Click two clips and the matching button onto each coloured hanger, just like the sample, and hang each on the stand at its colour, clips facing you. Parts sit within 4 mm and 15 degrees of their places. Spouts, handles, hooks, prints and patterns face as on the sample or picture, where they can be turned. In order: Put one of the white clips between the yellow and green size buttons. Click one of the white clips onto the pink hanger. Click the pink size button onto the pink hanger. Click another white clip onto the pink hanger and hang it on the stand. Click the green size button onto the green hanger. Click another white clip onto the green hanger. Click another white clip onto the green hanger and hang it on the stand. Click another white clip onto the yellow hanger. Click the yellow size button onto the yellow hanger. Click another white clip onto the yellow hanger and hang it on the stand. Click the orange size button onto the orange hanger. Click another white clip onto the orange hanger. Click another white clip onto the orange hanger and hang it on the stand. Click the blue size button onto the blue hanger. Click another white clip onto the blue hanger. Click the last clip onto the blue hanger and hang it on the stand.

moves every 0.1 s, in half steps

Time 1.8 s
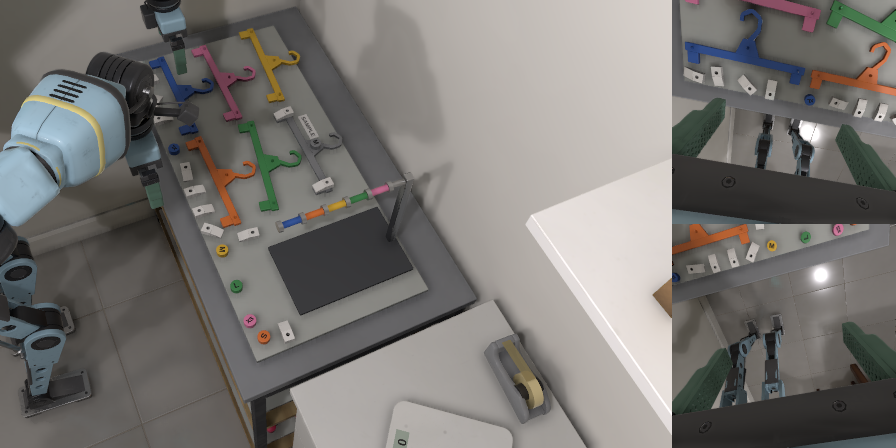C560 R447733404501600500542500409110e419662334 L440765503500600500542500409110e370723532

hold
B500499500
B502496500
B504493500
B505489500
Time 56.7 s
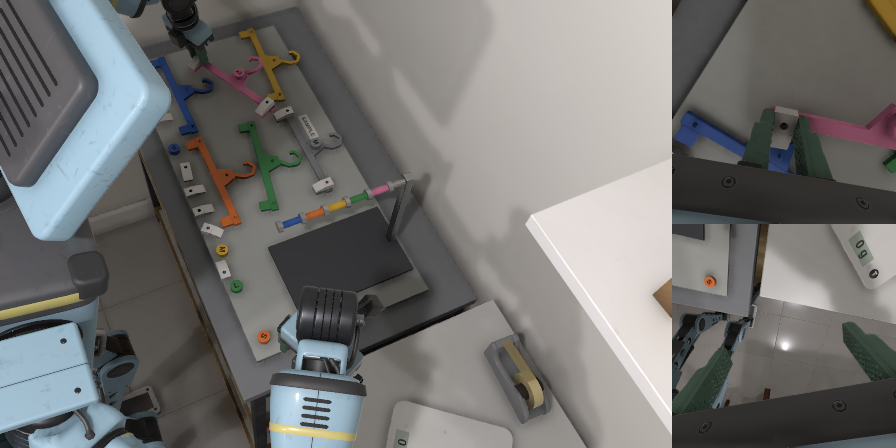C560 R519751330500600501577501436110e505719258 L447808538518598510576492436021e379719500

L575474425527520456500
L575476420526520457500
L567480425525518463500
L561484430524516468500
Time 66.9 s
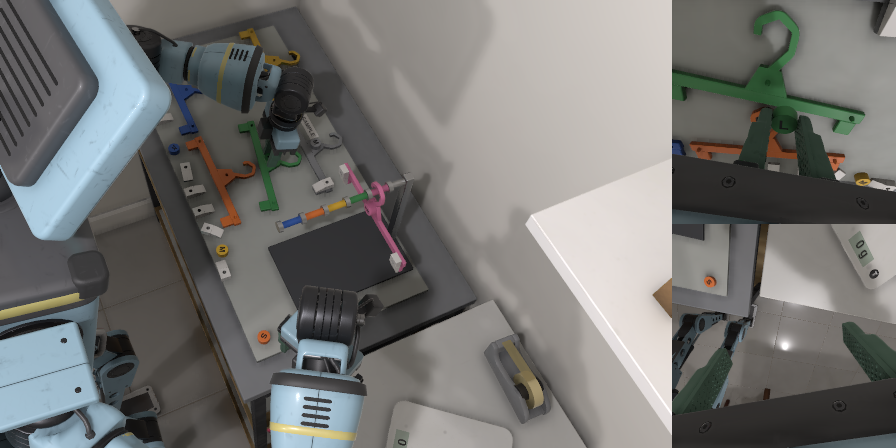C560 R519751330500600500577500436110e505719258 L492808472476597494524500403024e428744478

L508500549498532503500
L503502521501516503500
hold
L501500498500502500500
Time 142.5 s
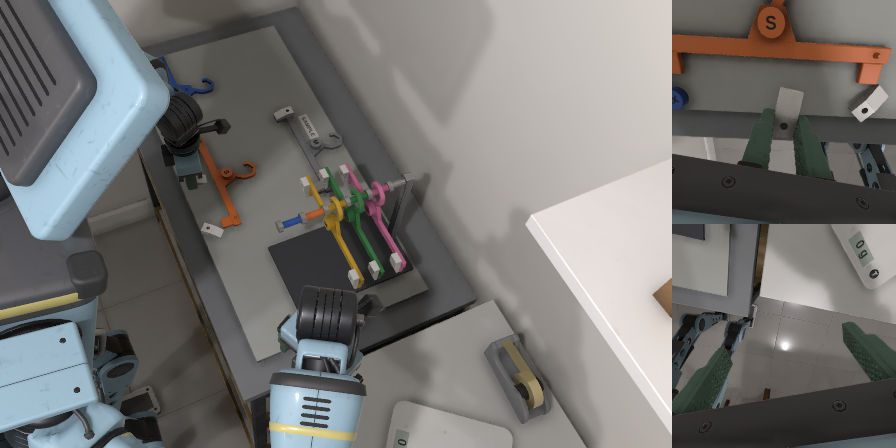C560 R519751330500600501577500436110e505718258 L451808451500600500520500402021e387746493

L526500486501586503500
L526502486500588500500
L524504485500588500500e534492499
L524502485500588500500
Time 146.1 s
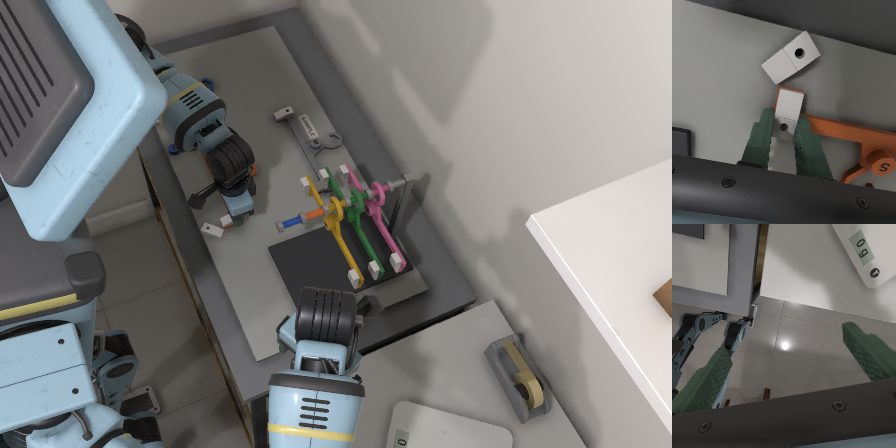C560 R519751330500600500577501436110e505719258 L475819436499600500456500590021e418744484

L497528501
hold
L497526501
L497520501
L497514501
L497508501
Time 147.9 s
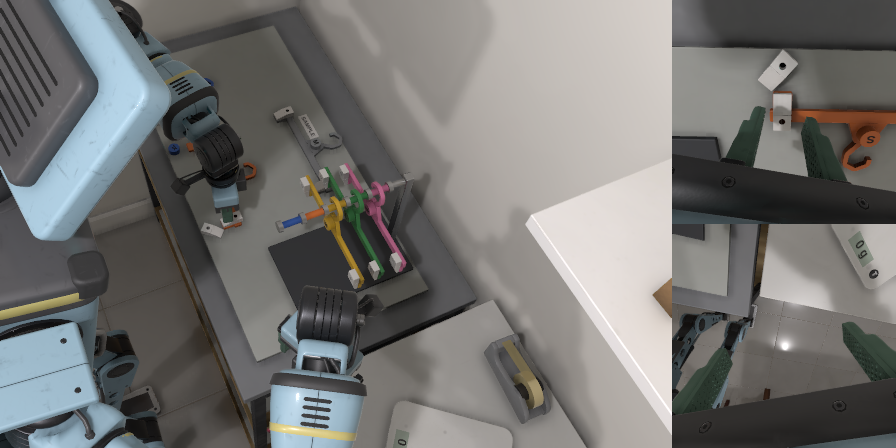C560 R519751330500600501577501436110e505718258 L469809434500600500483500599038e417738488

L454512476500572500500
L460512480500564500500
L471510485500546500500
L482506490500528500500
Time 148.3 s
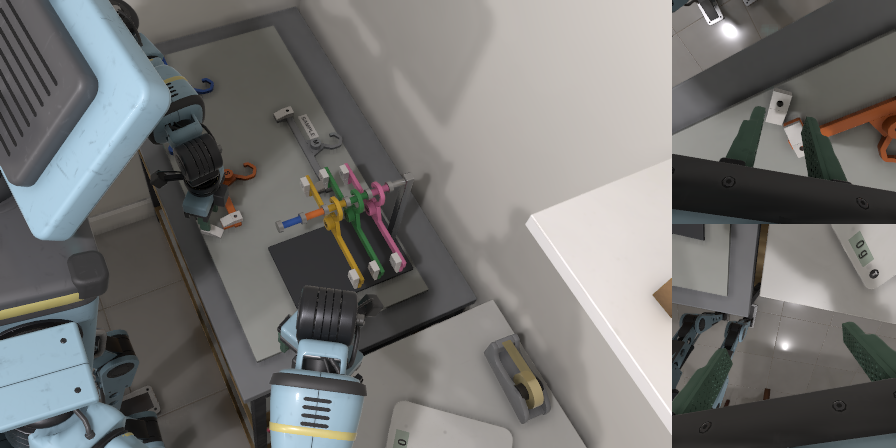C560 R519751330500600501577501436110e505719258 L462811430500600500522500598038e415738489

L492504494
hold
hold
L500500500500500500500
L500504500
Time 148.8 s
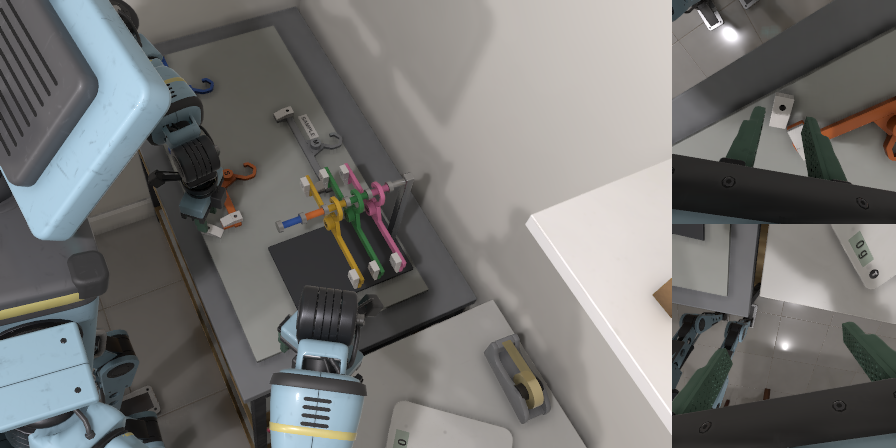C560 R519751330500600501577501436110e505718258 L461811430500600500527500596038e415738489

L500520500500498500500
L499538497499496502500
L499542497
L500538500500498500500
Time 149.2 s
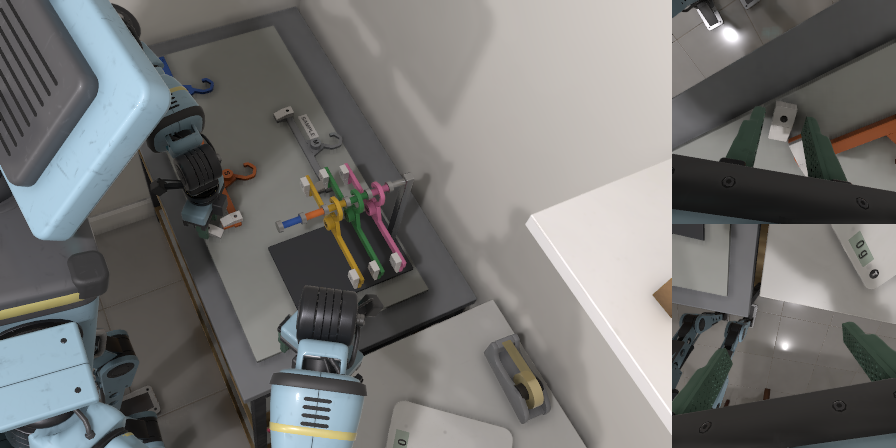C560 R519751330500600501577501436110e505719258 L461818429500600500525500597038e415741487

L500522500
L500508500
hold
L500500500500500500463
hold
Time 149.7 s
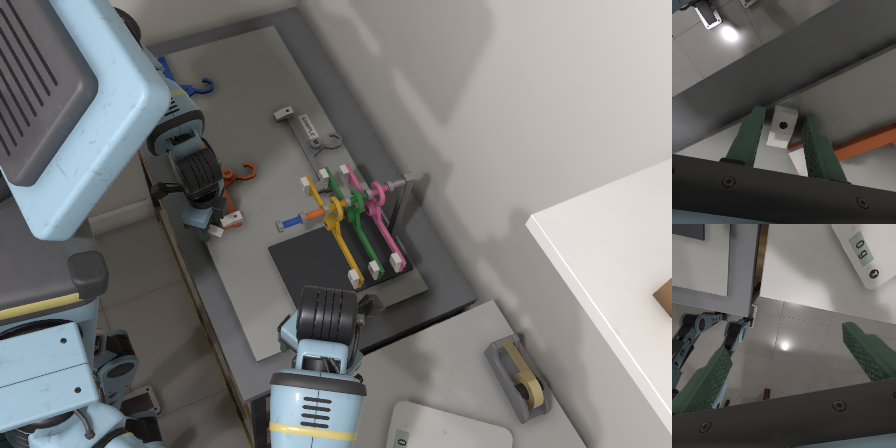C560 R519751330500600501577501436110e505719258 L461820429500600500525500597032e415742487

hold
hold
hold
hold
L498486499
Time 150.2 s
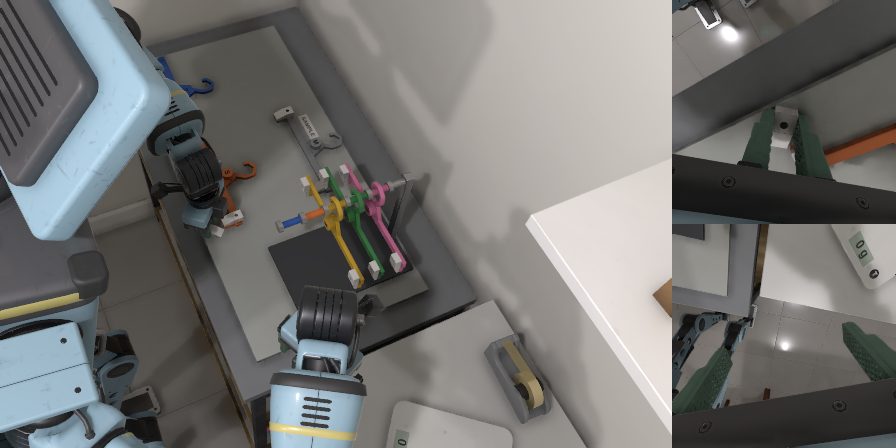C560 R519751330500600501577501436110e505719258 L461820429500600500525500597021e415742487

L500468500500498500500
L499444509500484500500
L498432518500466500500
L493452532499440502500
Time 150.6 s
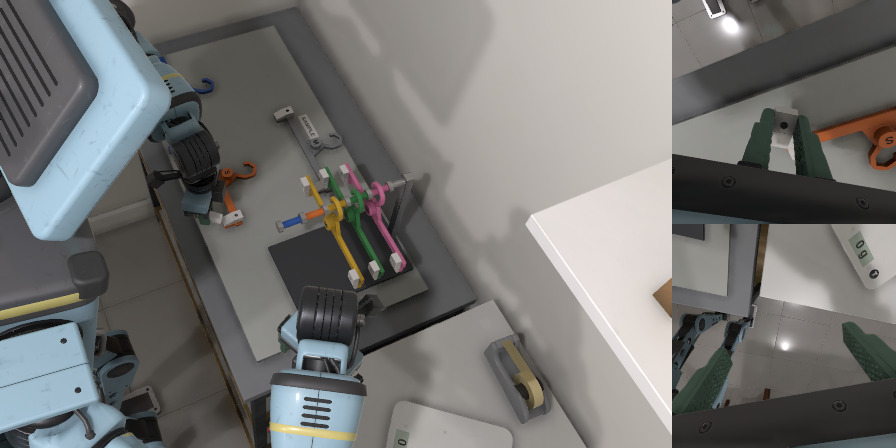C560 R519751330500600501577501436110e505718258 L461808432500600500507500600021e413738490

L492482540499420502500e466490518
L491500545499414502500e463496516
L493502546500412500500
L491504545500410500500
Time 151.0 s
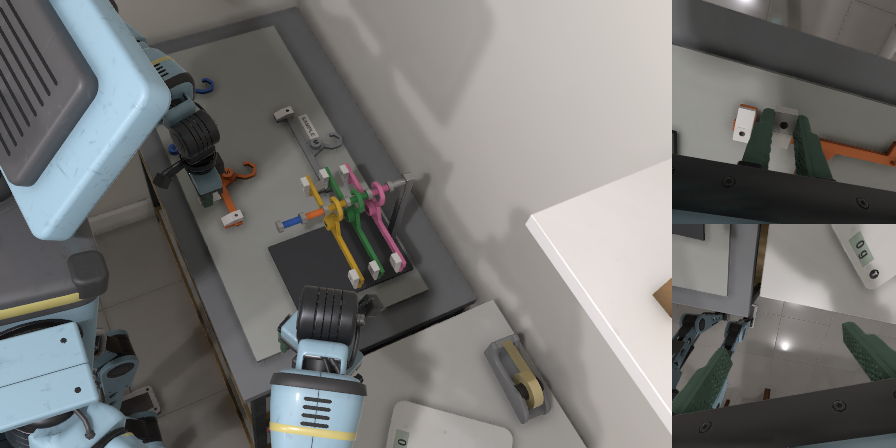C560 R519751330500600501577501436110e505718258 L459808441499600499445500583021e405737493

L491504545500412500500
L491502545499412502500
L491502545499412502500
L491502545500412500500
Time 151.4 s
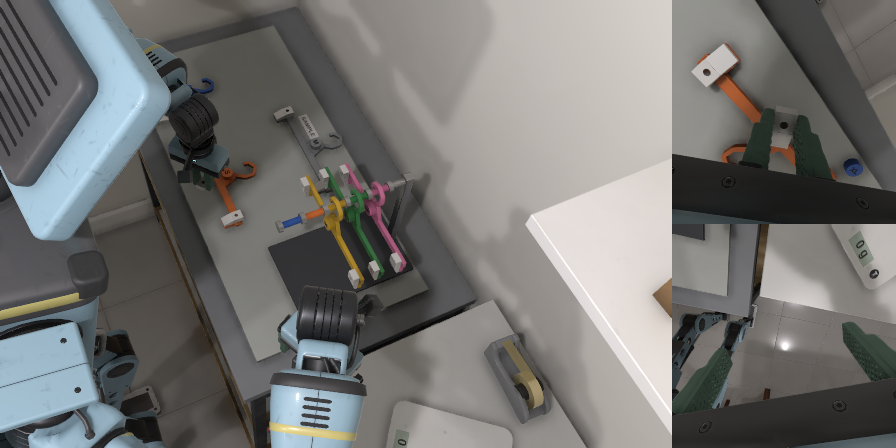C560 R519751330500600501577501436110e505718258 L457808451499600499405499532021e397737495

L491502545500412500500e470492509
L490502547501410503500
L493502546501410503500
L491502545499412502500
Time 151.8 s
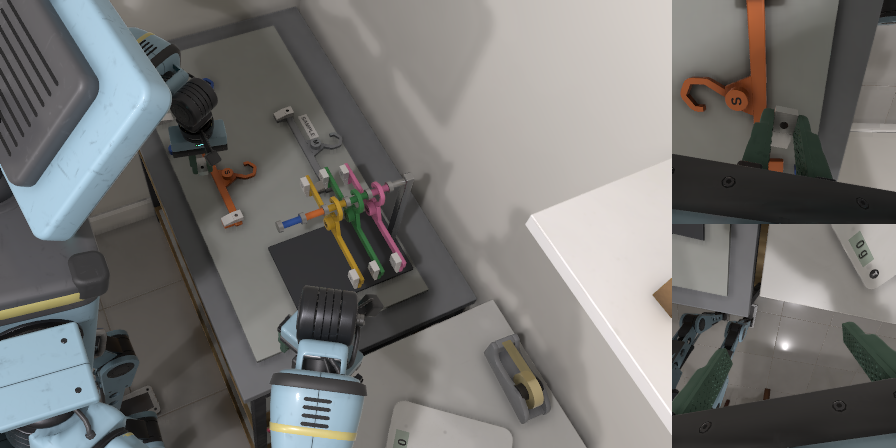C560 R519751330500600501577501436110e505719258 L456808460498600499403498474021e390736497

L491502545500412500500
L491502545502412501500
L491502545501412503500
L491502545499412502500e479490503
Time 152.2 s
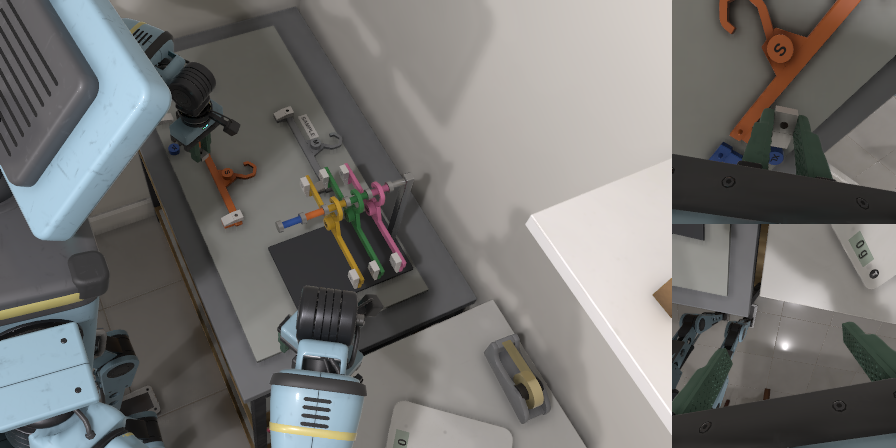C560 R519751330500600501577501436110e505719258 L454809469498600498440497420021e385736497

L493502546500410500500
L493500546502410501500
L490502544501412503500
L492500540501418503500
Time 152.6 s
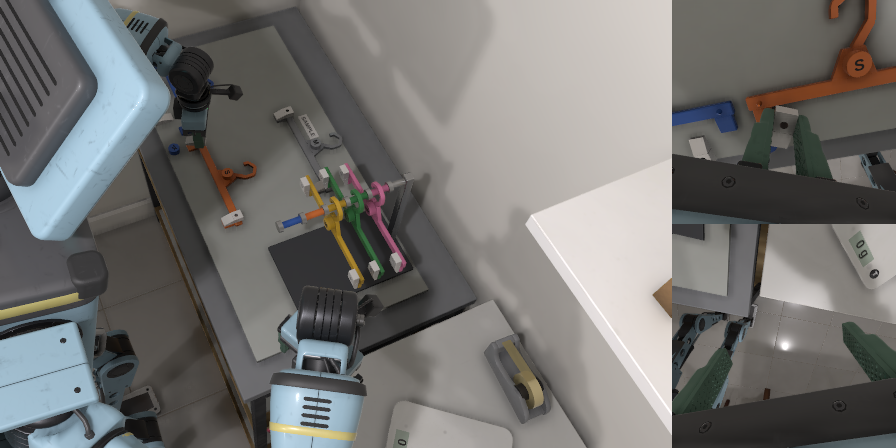C560 R519751330500600501577501436110e505718258 L452809480498600498510498401021e381735497

L494502537501428503500
L497502527502448501500
L496500517500468500500
L497500508500484500500
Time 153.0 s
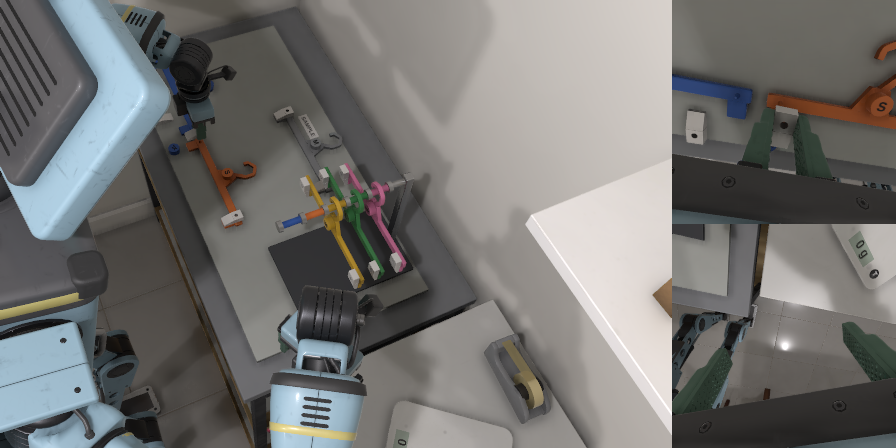C560 R519751330500600501577501436110e505718258 L451809486498600497543499410021e379735498

hold
hold
hold
L500510500
L499520502501500498500
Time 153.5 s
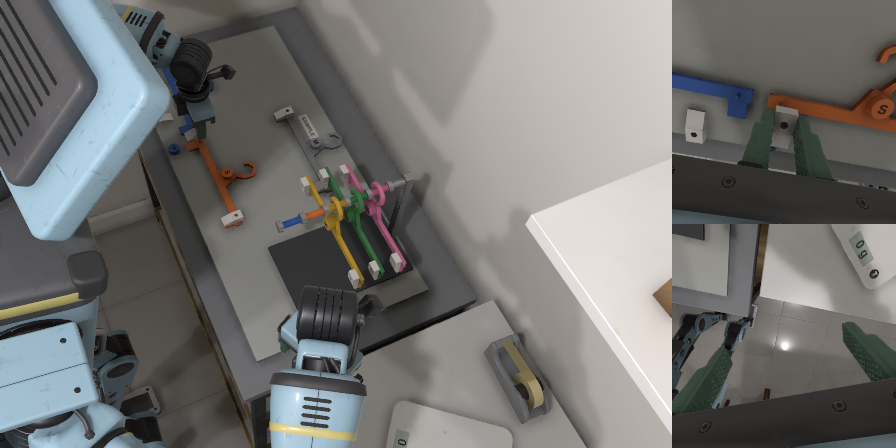C560 R519751330500600501577501436110e505718258 L451810486498600498544499410021e379735497

L497528501503500499500
L498528503503498499500
L501524503
L501518503e506500502
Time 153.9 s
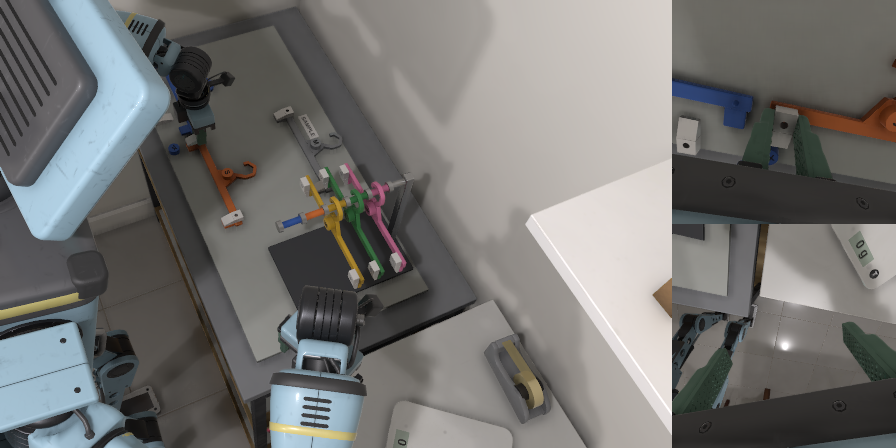C560 R519751330500600501577501436110e505718258 L451816486498600499545500411021e379737497

L500518500
L500518500
L500518500
L500524500
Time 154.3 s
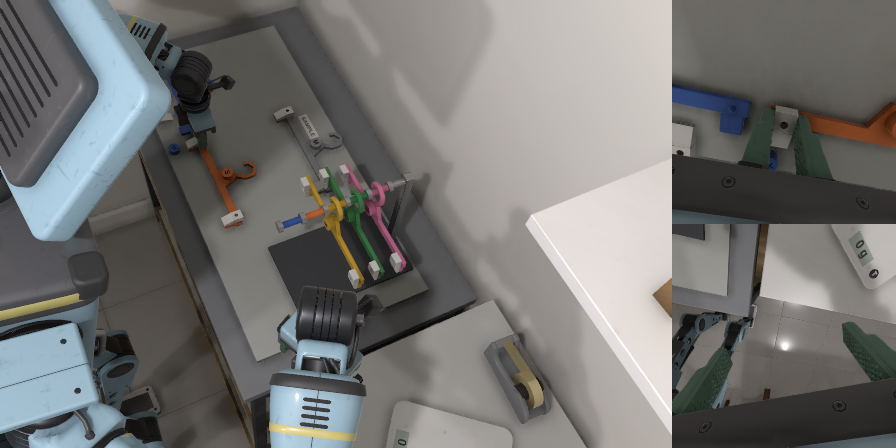C560 R519751330500600501577501436110e505719258 L451818486498600499545500411021e380737497

L500528500
L500530500
hold
hold
L500516500
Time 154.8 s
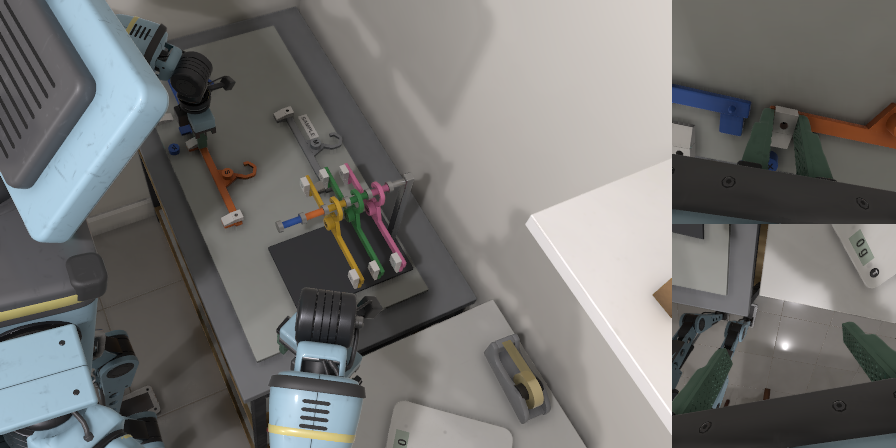C560 R519751330500600501577501436110e505719258 L451819486498600499545500411021e380738497

L500500500
L501472498501502498500
L507442490503502495500
L529428457511500476500
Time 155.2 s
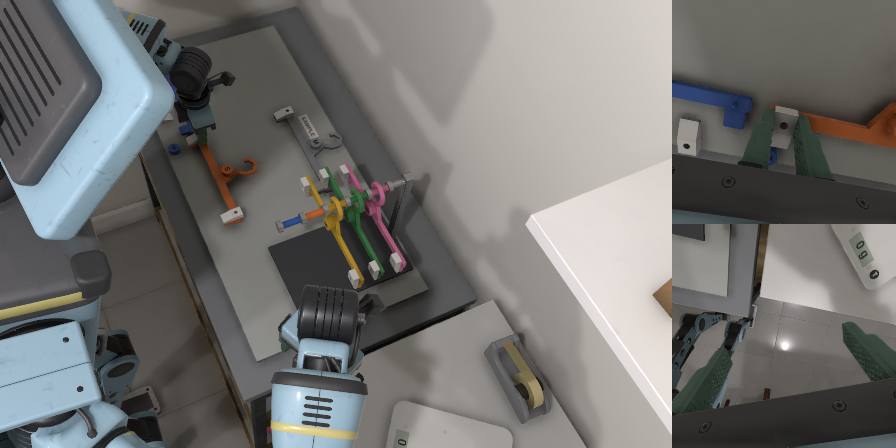C560 R519751331500600500577501436110e505719258 L451815486499600500544500410021e379735498

L551436424522500457500
L566446402527500446500
L569450394526502443500
L570448393527502441500e546548482
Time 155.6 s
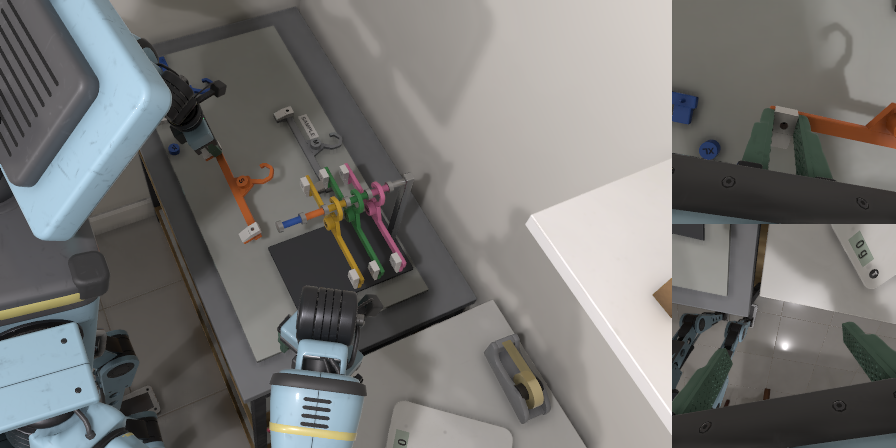C560 R519751330500600501577501436110e505719258 L464800466535592518544501410021e380738497

L570448393527500441500e565564471
L573450392527500441500e581580455
L574460393525500445500e590588438
L579472394524500451500e595584424
